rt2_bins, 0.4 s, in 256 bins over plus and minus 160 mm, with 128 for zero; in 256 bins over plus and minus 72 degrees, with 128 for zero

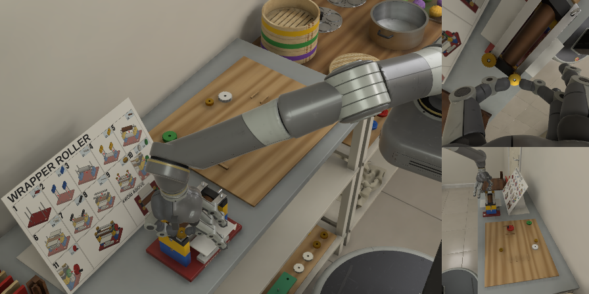R 500 483 142, 3 -11 -99, -89 -46 3, 16, tips 0 -22 158, 30 95 176, 0 17 160, -30 95 176. Base. Camera -48 1265 1397, 34 -61 -71, -88 -47 -2

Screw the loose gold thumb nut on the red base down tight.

0 129 128 128 128 133 169 216 128 117 131 128 128 128 128 145 136 128 128 128 128 128 128
